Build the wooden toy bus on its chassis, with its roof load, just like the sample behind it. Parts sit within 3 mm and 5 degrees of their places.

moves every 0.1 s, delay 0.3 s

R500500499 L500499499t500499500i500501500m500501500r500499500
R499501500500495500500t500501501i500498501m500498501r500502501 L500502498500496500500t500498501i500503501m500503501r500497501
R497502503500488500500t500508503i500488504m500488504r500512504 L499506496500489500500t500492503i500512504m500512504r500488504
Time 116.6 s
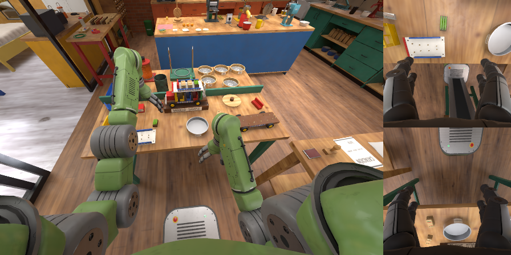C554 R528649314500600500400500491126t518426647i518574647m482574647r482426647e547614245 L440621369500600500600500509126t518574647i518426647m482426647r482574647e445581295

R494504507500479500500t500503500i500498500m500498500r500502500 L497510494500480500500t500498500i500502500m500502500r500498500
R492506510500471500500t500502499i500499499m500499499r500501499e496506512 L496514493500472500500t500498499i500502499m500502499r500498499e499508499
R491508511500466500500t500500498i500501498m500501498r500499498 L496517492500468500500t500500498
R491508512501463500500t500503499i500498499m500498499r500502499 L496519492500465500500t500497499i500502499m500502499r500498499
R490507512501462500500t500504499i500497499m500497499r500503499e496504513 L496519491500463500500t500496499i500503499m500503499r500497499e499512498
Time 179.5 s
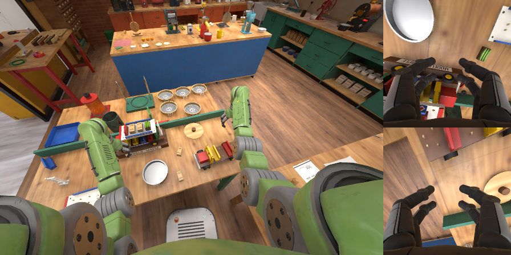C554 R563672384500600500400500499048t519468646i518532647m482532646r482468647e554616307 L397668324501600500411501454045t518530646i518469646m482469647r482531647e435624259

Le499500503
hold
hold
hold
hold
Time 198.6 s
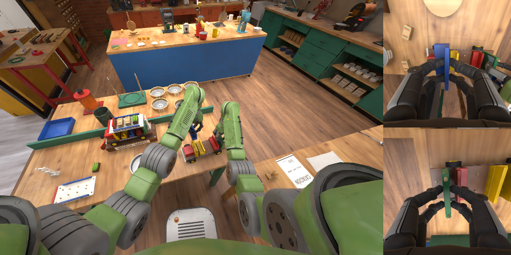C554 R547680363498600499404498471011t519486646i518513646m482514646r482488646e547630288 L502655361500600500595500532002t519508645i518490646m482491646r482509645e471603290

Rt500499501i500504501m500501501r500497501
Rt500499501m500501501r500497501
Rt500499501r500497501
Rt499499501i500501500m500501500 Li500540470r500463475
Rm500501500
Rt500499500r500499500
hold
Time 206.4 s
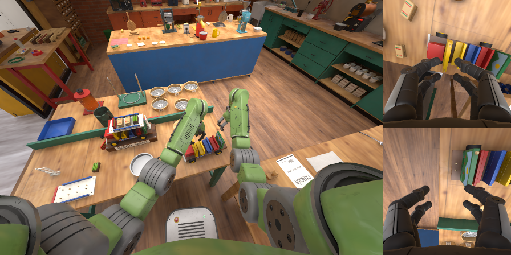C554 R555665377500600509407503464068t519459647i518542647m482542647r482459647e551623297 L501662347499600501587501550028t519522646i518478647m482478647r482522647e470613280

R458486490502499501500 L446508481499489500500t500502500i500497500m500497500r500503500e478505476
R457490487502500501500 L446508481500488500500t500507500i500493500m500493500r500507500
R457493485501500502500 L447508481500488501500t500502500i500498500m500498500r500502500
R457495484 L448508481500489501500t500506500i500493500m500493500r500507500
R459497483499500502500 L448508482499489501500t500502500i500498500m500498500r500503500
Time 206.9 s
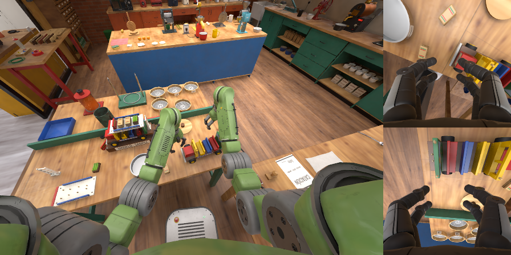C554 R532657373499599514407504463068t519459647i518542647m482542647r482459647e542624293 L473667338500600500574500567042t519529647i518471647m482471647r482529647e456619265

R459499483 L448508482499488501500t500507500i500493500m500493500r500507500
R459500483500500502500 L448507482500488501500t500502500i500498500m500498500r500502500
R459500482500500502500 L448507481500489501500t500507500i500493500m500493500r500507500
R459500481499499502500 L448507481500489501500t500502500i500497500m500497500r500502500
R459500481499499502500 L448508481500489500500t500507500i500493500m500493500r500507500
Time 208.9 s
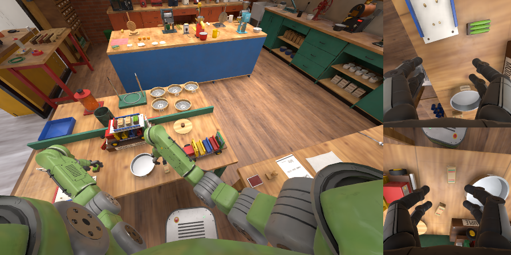C553 R459681323500600502407501463068t519459647i518542647m482542647r482459647e516634273 L358683299501600500495500600099t519558647i518442647m482442647r482558647e421624256

R501508500 L453505484500489501500t500507500i500493500m500493500r500507500
R502502500 L457504485500490501500t500511500i500489500m500489500r500511500
L467503488500492501500t500511500i500488500m500488500r500512500
L478501492500495501500t500507500
L490500496
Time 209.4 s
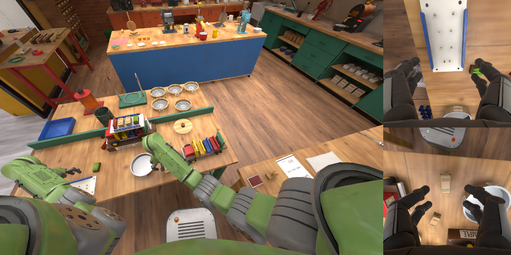C553 R457687320500600500407500463068t519459647i518542647m482542647r482459647e516636271 L334687291502600500477501597112t519564647i518436647m482436647r482564647e405620258

L498498498500499502500
hold
hold
R501500499
hold
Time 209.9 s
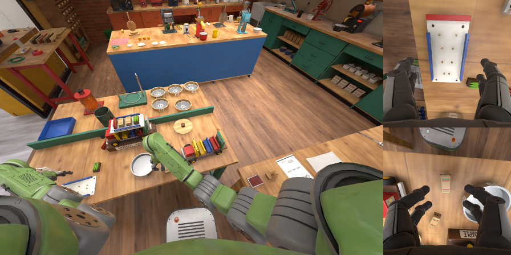C553 R457687320500600500407500463068t519459647i518542647m482542647r482459647e517636271 L325688288501600500470501595126t519574647i518426647m482426647r482574647e396616259

L501500500
L503500501
hold
hold
hold
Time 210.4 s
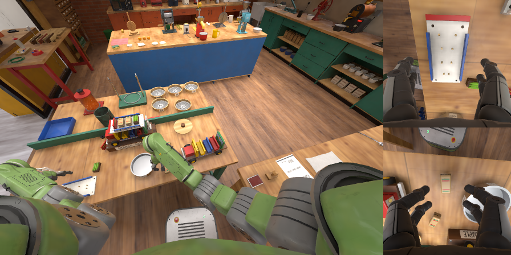C553 R457688320500600500407500463068t519459647i518542647m482542647r482459647e517636271 L325688288501600500470501595126t519574647i518426647m482426647r482574647e396616259

hold
R502510499t500501500m500499500r500501500 L502510498t500499500i500501500m500501500r500499500
R503522499t500506499i500491499m500491499r500509499 L503522498t500494502i500509503m500509503r500491503
R504530499501501500500t500502500i500498500m500498500r500502500 L503531498501501500500t500498500i500502500m500502500r500498500
R503531500t500505500i500495500m500495500r500505500 L503532498t500496501i500506502m500506502r500494502
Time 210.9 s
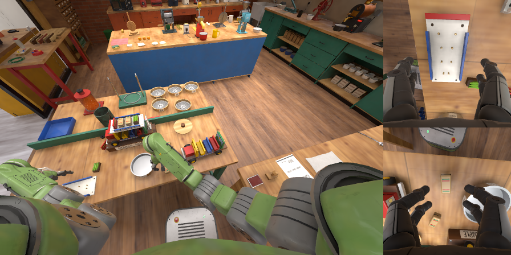C553 R457688320500600500407500463068t519459647i518542647m482542647r482459647e517636271 L326689288500600500470501595126t519574647i518426647m482426647r482574647e397617259

R502528499t500505500i500495500m500495500r500505500 L503529498t500490502i500515503m500515503r500485503
R502521499500500501500i500495500m500495500 L501521499t499500500i500499500m500499500r500500499
R502511499t500502500 L501510499t500505498i500493497m500493497r500507497
R501502500t500509499i500487498m500487498r500513498 Li500490496m500490496r500510497
Rt500501500i500498500m500498500r500501500 L502499499i500495498m500495498r500505499
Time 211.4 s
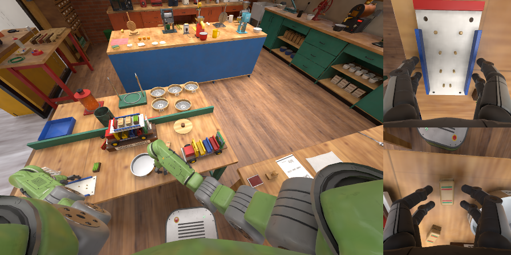C554 R458704320501600500407501464053t519466646i518535647m482535646r482466647e518638271 L327705288501600500471500596111t519564649i518438650m482438650r482563650e395620259

Rt500505499i500493499m500493499r500506499
Rt500497501i500504501m500505501r500495501
Rm500504501 Li500501500m500501500
R502499499 L501498499
R502500500
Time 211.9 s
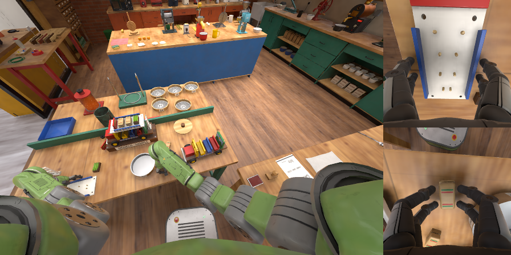C553 R458705320500600500407500464040t519471646i518527646m482527646r482473646e518638271 L327707288501600500471500596126t519572646i518428647m482428647r482572647e395620259

R502500500i500501500
L501498499
hold
hold
Rt500506500i500494500m500494500r500506500 Lt500494500i500505500m500505500r500495500
Rt500512500i500489500m500489500r500511500 Lt500488500i500511500m500511500r500490500
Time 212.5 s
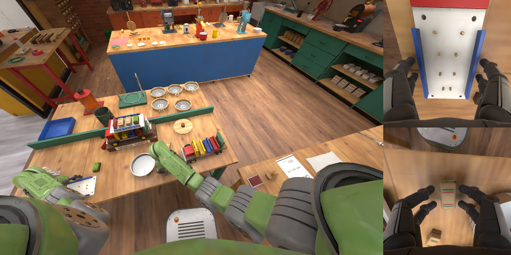C553 R459706320500600500407500464047t519469647i518531647m482531647r482469647e518638271 L327707288501600500471500596126t519572646i518429647m482429647r482572647e395620259

Rt500512500i500488500m500488500r500512500 Lt500488500i500511500m500511500r500489500
Rt500504499i500495499m500495499r500505499 Lt500492500i500505499m500509499r500490499
Rt500513495i500481493m500481493r500519493 Lt500500501i500508501m500507501r500494501
Rt500524489i500465483m500466483r500534483 Lt500486503i500529502m500529502r500474502
Rt500530485i500458476m500458476r500542476 Lt500471502i500549498m500548498r500455499
Lt500465501i500552495m500552495r500446496
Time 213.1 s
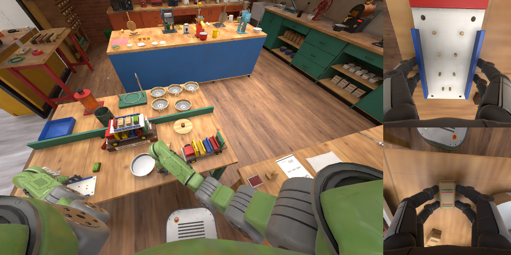C553 R459706320500600500407500464029t519478647i518523647m482523647r482478647e518638271 L327707288501600500471500596109t519562646i518437646m482437646r482562647e395620259

R501494499m500460477 L502492499m500550495
R501486499 L503482499r500446496
R502476500r500540477 L514477502t500465500
R504468503501500500500 L532480506500499500500
R507464509502500501500 L546484509499498500500
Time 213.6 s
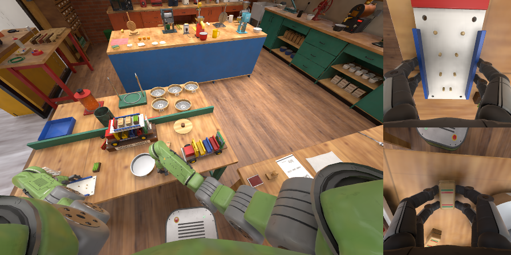C554 R459705320500600500407500464025t519480646i518521646m482521646r482480646e519638270 L327706288501600500471500596105t519562647i518441647m482441647r482562647e395620259

R510463517502499502500 L552486511499498500500
R512463524502499502500 L554487512500498499500
R513463526503499502500 L554488512500498499500
R514464526503499502500 L554488513500498499500
R515464525503499501500 L554488512500498499500
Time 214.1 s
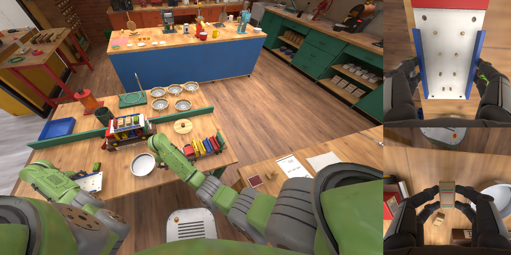C553 R461686326497600503407499463025t519480646i518521646m482521646r482480646e519636273 L346695292500600500468500595105t519562647i518441647m482441647r482562647e417628255

R517466526503499501500 L554488511500498499500
R521468526503499502500 L554488512500498499500e529498489
R526471526503499501500 L554488512500498499500
R530475525503498500500 L554488512500498499500
R533480525503498500500 L555488512500498499500
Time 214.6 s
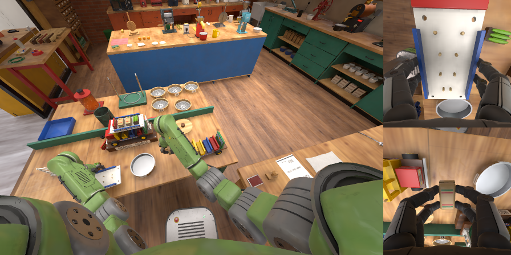C554 R469667341494599508408498461025t519480646i518521646m482521646r482480646e520630280 L375689299500600500465500594105t519562647i518441647m482441647r482562647e436631248

R537485524 L554488512500498499500
R540490522502499499500 L554487512500498499500
R541494520502498498500 L554488511500498499500
R542497519 L554488511500498499500
R543499518501499498500 L554488512500498499500
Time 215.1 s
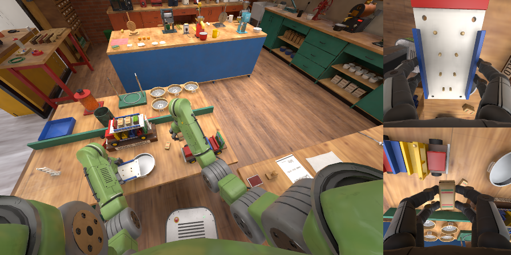C554 R487656355493599512409499459025t519480646i518521646m482521646r482480646e526626286 L403683306500600500461500592105t519562647i518441647m482441647r482562647e446630241

R543499518501499498500 L554488512500498499500
R543499518501498498500 L554488512500498499500
R543500517500498498500 L553488512
R544502516500499498500 L554488512500498499500t500466500m500551495r500445495
R544503515499499498500 L554488512500498499500
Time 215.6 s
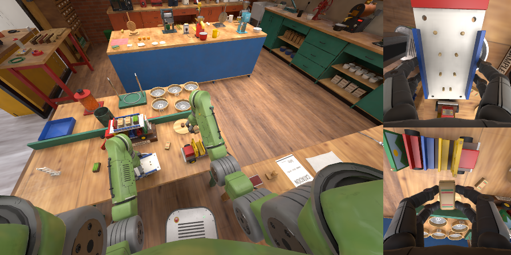C554 R507656365495599514410502456025t519480646i518521646m482521646r482480646e532625289 L428677312500600500458500591105t519562647i518441647m482441647r482562647e448630239

R544505513498499498500 L554487512500498499500
R544506512498499498500 L554487512500498499500
R544509509497498499500 L553488511500498499500
R545511508496498499500 L554487511500498499500e513491524
R544512507495499499500 L553487511e516487525
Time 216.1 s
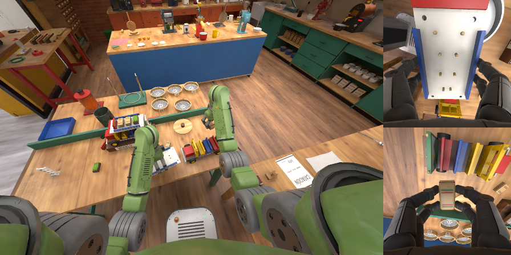C554 R531657374498599512412503453025t519480646i518521646m482521646r482480646e541623295 L457670319500600500454500589105t519562647i518441647m482441647r482562647e449628245

R540512506495499498500 L551487511500498499500e519490526
R534513505496499498500 L548488511e520490525
R523514503497499499500 L540490509500499499500e518489521
R510514501 L529492506501499500500e514490514
R501511499 L517495502
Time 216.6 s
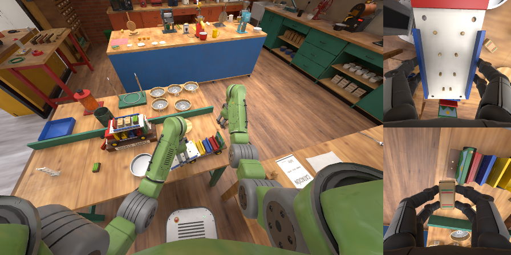C554 R554664379499600503413501451025t519480646i518521646m482521646r482480646e550619302 L485664325500600499451500587105t519562647i518441647m482441647r482562647e457624257

R499504498 L506497500
L500498499500500499500
hold
L499499499
hold
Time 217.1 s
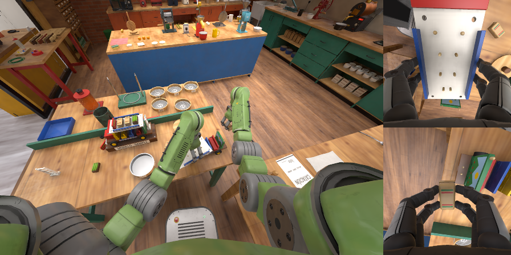C554 R560670380500600500414500450025t519480646i518521646m482521646r482480646e552619303 L498660328499600500450500586105t519562647i518441647m482441647r482562647e463619263

R499499498
R498499498 L498500499
hold
L498500498
hold
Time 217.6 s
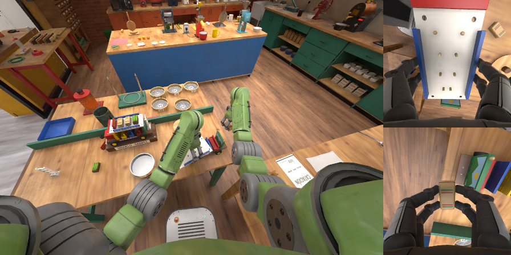C554 R561670380500600500413500450025t519480646i518521646m482521646r482480646e552619303 L499660328500600500450500586105t519562647i518441647m482441647r482562647e463619263

hold
B500500499
B496502489
Lt500467500m500552495 B491505472
B486509455
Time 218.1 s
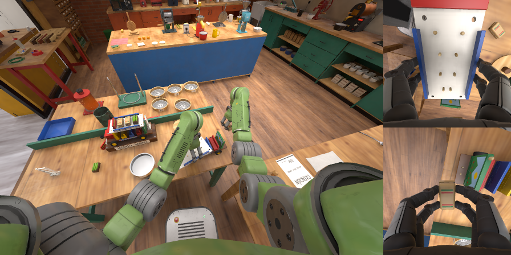C554 R560670380500600500414500450025t519480646i518521646m482521646r482480646e552619303 L498661328500600500450500586105t519562647i518441647m482441647r482562647e463619263

B483511447
B483510449
B487508459
B493505476
hold
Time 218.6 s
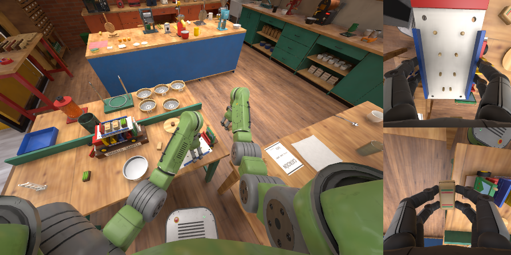C554 R560670379500600500413500450025t519480646i518521646m482521646r482480646e551620304 L498660328500600500450500586105t519562647i518441647m482441647r482562647e462619262

R498502504
hold
hold
hold
hold
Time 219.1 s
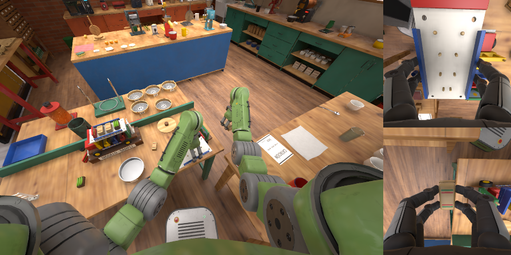C554 R560670380500600500414500450025t519480646i518521646m482521646r482480646e553619303 L498661329500600499450501586105t519562647i518441647m482441647r482562647e463619263

hold
hold
hold
hold
L506500503
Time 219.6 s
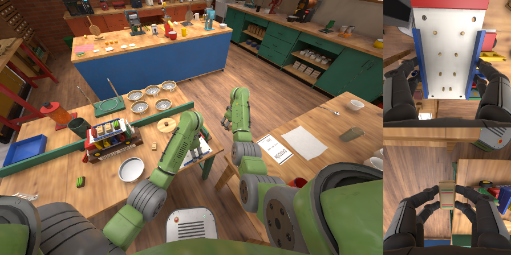C553 R560670380500600501413500450025t519480646i518521646m482521646r482480646e552620304 L498660329500600500450500586105t519562647i518441647m482441647r482562647e463620264

L515501506
L523503510
L527504514
L528504516501500500500t500468500r500444494
L526504516
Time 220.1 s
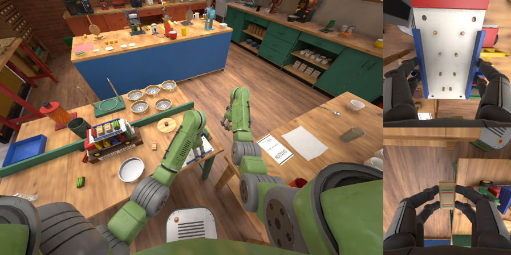C554 R560670379500600500414500450025t519480646i518521646m482521646r482480646e553620303 L503661331500600499450501586105t519562647i518441647m482441647r482562647e465619265

L520503512
L514502507
L507500502
hold
hold
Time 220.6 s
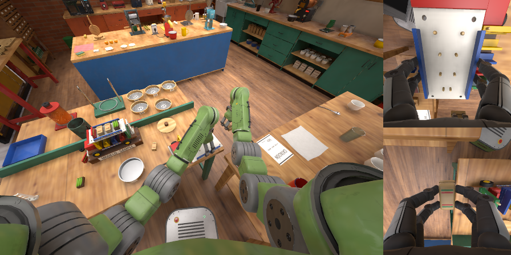C554 R560670379500600500413500450025t519480646i518521646m482521646r482480646e552620303 L516664338499600499450500586105t519562647i518441647m482441647r482562647e474618275

hold
hold
hold
L494498508
L488497518
L482495529
